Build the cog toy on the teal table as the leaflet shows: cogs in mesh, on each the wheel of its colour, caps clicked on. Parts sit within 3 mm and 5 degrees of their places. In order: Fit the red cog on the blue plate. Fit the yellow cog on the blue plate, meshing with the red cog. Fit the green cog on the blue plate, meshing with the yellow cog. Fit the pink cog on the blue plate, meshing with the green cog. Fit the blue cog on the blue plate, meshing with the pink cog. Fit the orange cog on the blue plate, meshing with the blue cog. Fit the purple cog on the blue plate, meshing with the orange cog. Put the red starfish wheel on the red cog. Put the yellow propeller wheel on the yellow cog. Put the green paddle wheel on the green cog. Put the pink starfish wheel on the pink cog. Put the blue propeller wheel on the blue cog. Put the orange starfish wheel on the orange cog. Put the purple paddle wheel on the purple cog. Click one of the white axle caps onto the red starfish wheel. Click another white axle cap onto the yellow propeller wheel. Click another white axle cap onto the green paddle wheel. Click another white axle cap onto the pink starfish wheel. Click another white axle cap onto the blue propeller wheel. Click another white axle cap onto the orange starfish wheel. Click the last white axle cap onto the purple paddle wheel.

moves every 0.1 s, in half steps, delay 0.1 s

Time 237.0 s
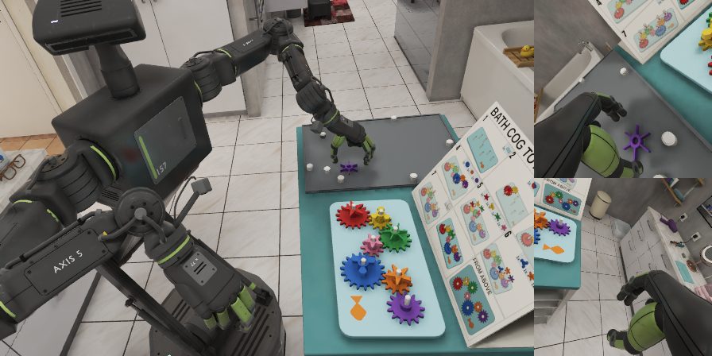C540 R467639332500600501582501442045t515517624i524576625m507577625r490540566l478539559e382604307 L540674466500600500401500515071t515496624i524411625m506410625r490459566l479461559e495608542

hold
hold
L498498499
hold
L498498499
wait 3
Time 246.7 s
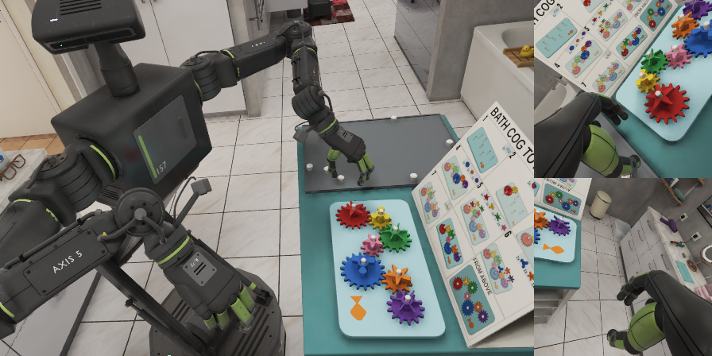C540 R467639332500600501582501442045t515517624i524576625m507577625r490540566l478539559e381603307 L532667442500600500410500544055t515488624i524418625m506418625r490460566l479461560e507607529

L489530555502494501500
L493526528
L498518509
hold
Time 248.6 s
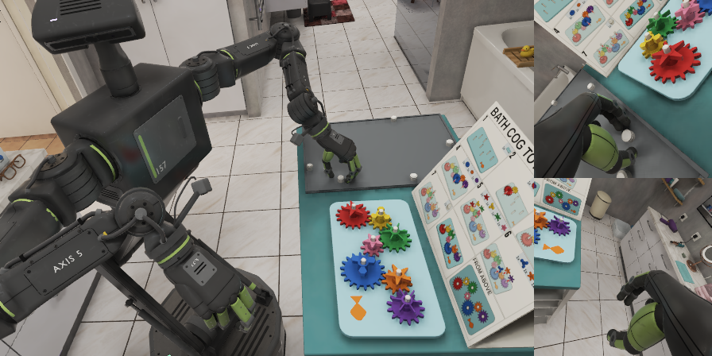C540 R467639332500600501582501442045t515517624i524576625m507577625r490540566l478539559e381603307 L530678454500600500408500540030t515476624i524431625m506431625r490460566l479461560e499611538

Lt500491500i500505500m500505500
Lt500499500
Lt501496499i499504499m500503499r500500499l500500499
L498488499t501491497i499507498m500506498r500500497l501500497
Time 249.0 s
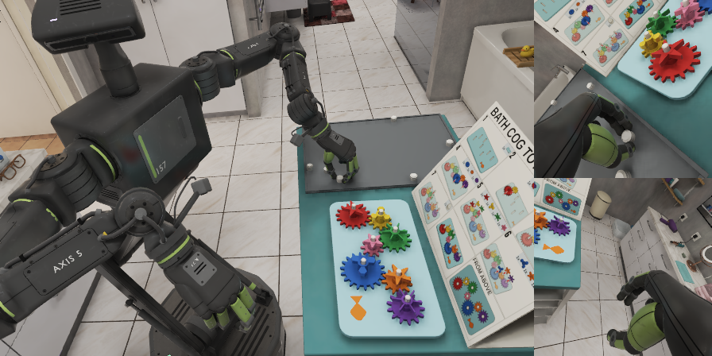C540 R467639332500600501582501442045t515517624i524576625m507577625r490540566l478539559e381603307 L530678454500600500408500540016t515469624i524439625m506439625r490460566l479461560e499611538

L501478493t502486496i498509498m499509497
L503470474500504500500i499508498r500500497l501499497
L506466451500506500500t501486496r500500497l501499497e537486460
L510460426500508500500i499508497e548480439
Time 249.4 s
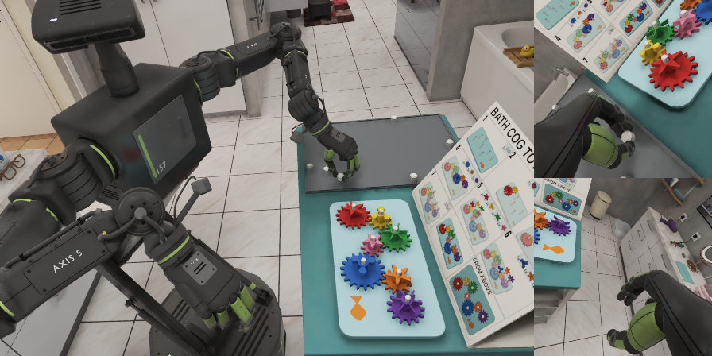C540 R467639333500600501582501442045t515517624i524576625m507577625r490540566l478539559e381603307 L531674450500600500409500541011t515468624i524441625m506443625r490460562l479461556e500610537

L511458412500510500500r500500497l500500498e552480424
L512458405500512500500l500500498e550480417
L512460407500510497500r500499497l500500498e543478417
L510466419498508499500
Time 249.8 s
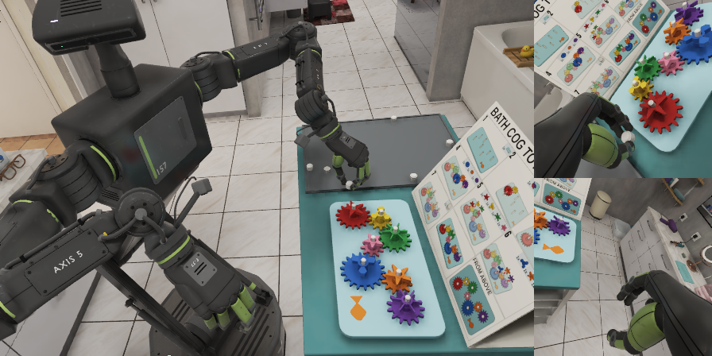C540 R467639332500600501582501442045t515517624i524576625m507577625r490540566l478539559e382603307 L534665431500600500412500548011t515468624i524442625m505443625r490460559l479460553e511606522

L506476434498508499500
L505486455498506499500r500499499l500499499
L501496476500504500500
L500500490
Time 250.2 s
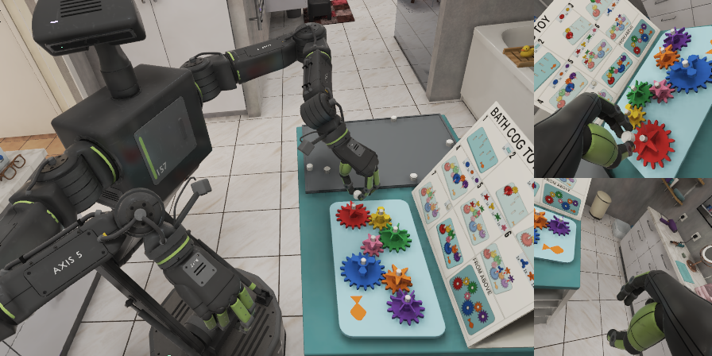C540 R467639332500600501582501442045t515517624i524576625m507577625r490540566l478539559e381604307 L536662418500600500415500553011t515468624i524442625m505443625r490459557l479460552e517603508

Lr500499499l500499499
L499498502498500499500
hold
hold
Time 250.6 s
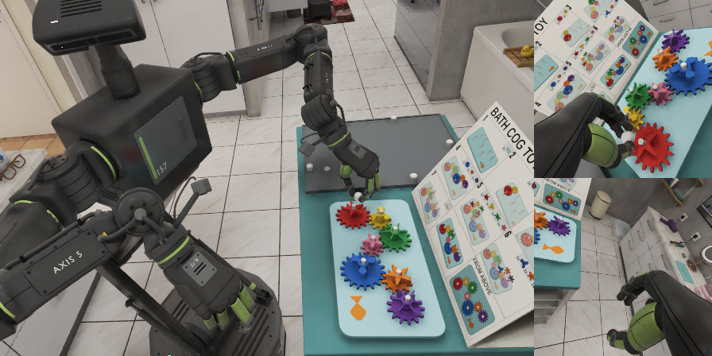C540 R467639332500600501582501442045t515517624i524576625m507577625r490540566l478539559e381604307 L536662417500600500415500553011t515468624i524442625m505443625r490458556l478458551e517603507

hold
hold
L499498504
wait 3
L494500501
L488502499
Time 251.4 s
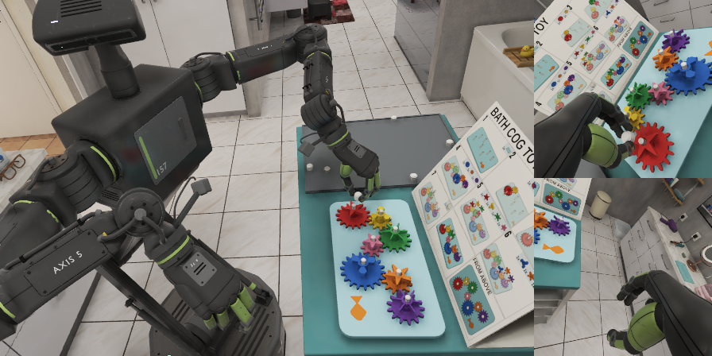C540 R467639332500600501582501442045t515517624i524576625m507577625r490540566l478539559e381604307 L536662417500600500415500553011t515468624i524442625m505443625r490458556l478458551e517603507

L487506497
L488512496
L491516498
L496516502
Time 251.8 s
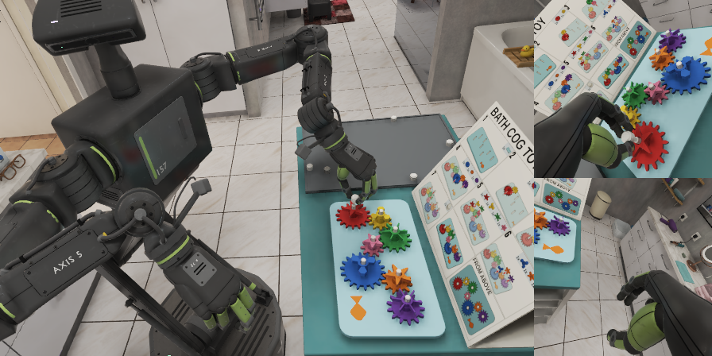C540 R467639332500600501582501442045t515517624i524576625m507577625r490540566l478539559e381604307 L534663416500600500415501553011t515468624i524442625m505443625r490458556l478458551e518604506

L498516503
L499514502
L499510502
hold
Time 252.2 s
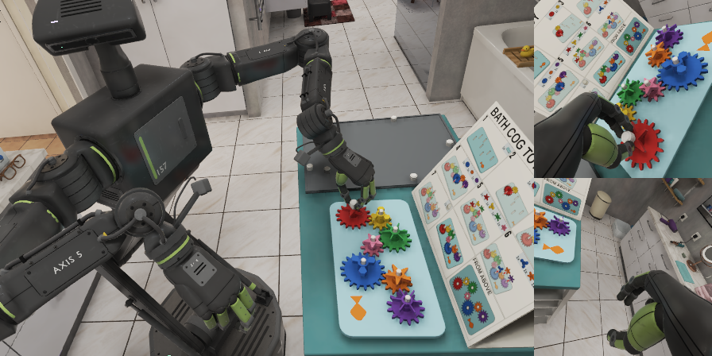C540 R467639332500600501582501442045t515517624i524576625m507577625r490540566l478539559e381604307 L533667416500600500415501553011t515468624i524442625m505443625r490458556l478458551e518606506

hold
Lt502482494i498510497m500507497r499499500
Lt503472488i497515494m500512494l500500501
Lt504468485i496517493m500514493
